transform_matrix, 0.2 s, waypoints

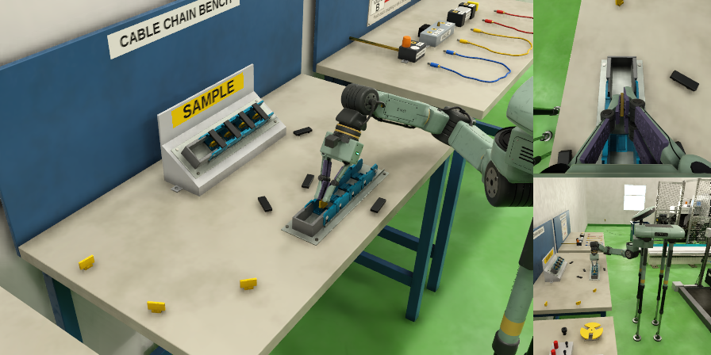R 579 235 61, -10 57 -82, 98 18 0, 4. Base. Camera -205 1179 930, 60 -57 -56, -69 -72 0
matrix: -0.147 0.984 -0.102 0.579 0.803 0.179 0.569 0.235 0.578 0.002 -0.816 0.061; gripper: 0.004
base: 0.000 0.000 0.000

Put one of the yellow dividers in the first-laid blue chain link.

matrix: -0.147 0.984 -0.102 0.579 0.803 0.179 0.569 0.235 0.578 0.002 -0.816 0.056; gripper: 0.000
